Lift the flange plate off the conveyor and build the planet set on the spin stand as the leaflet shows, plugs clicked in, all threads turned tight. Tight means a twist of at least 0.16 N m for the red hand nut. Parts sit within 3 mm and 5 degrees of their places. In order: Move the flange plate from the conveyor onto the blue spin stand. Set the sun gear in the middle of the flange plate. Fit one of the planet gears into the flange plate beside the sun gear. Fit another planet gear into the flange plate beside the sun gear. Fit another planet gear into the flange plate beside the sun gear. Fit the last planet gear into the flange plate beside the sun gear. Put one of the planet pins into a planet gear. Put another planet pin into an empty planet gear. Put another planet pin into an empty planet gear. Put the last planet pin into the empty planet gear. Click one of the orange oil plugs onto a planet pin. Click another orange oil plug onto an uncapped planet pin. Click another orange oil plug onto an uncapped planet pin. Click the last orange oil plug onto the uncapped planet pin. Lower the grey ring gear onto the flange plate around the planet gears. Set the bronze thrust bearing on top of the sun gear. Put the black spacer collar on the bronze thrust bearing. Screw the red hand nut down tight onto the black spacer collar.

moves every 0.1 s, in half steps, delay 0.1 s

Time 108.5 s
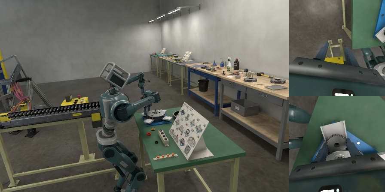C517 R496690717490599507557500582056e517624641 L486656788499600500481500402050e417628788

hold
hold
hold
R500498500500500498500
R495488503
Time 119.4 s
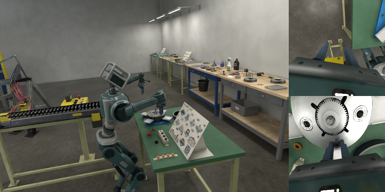C517 R532685693500600500552500585021e525620619 L486656788499600500481500402050e417629788

hold
hold
R500500500
hold
hold
hold
R502500500500500500512
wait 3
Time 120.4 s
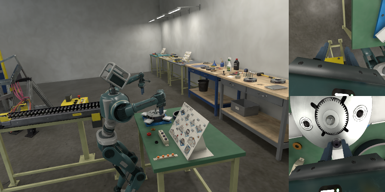C517 R532685693501600500552500585033e525620619 L486656788499600500481500402050e417629788

R500494500
R500474498
R498458486500500500504
R498458461
R497466431
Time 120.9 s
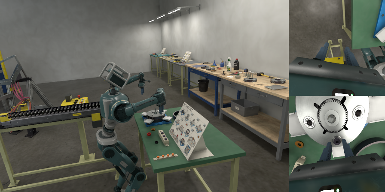C517 R532680692501600500552500585034e525618617 L486656788499600500481500402050e417629788

R495478400
R492490380
R490498372e488496373
R491506370e478504374
R491512370e468514374
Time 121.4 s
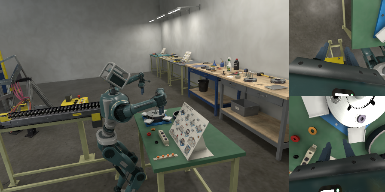C517 R530675665500600500552499585037e524615590 L486656788499600500481500402050e417628788

R492518372e458522377
R492522372e446526380
R491526376
R493530386
R494532403
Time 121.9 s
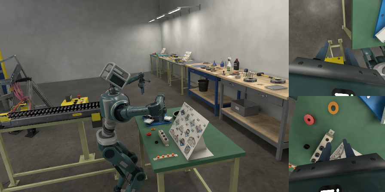C517 R528680631500600501552499585037e511621557 L486656788499600500481500402050e417629788

R496530427
R497530447
R497534464498500499500
R498540478
R499544490500500500500
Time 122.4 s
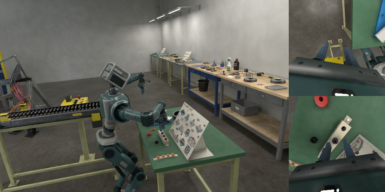C517 R526688612500600500552500586037e499629542 L486656788499600500481500402050e417629788

R501536498
R502518500
R500506500
hold
hold
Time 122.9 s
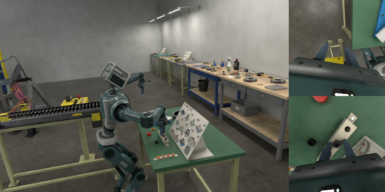C517 R526695611500600500552500586037e498632542 L486656788499600500481500402050e417629788

R498500500
R498500500500500500463
R498500500
hold
hold
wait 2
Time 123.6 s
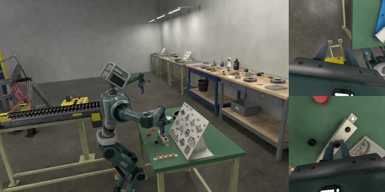C517 R526695611500600500552500586021e498632542 L486656788499600500481500402050e417629788

R500496500
R500472500
R500446502
R501424512e506472509
R506414530e523460525
R516420562e545450548
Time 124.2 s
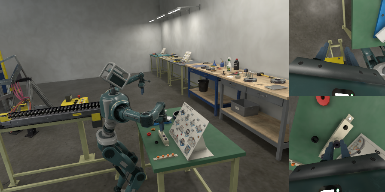C517 R526683613500600500552500586021e500626544 L486656788499600500481500402050e417628788

R524436593
R529452614
R529464623
R525474624
R522480626502500500500e544470617
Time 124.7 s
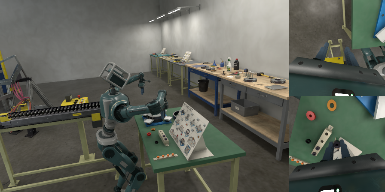C517 R533669637500600499552501585021e515616564 L486656788499600500481500402050e417629788

R515486630e535476621
R509490630502500500500e525484622
R498494629e515490622
R492498630e505494625
R484502630e494500623
